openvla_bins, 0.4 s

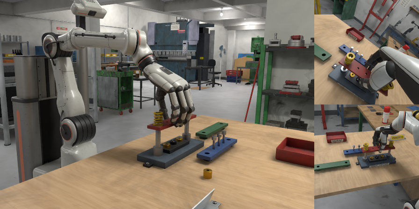R 59 48 931, 5 97 24, 86 8 -50, 41, tips 22 35 177, 29 98 179, 5 96 179, -18 94 173, -40 92 155. Base. Camera 1202, 1 -98 -19

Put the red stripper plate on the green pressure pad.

129 121 127 128 128 128 49 128 128 128 128 128 128 128 128 128 128 128 128 128 128 128 128 128 128
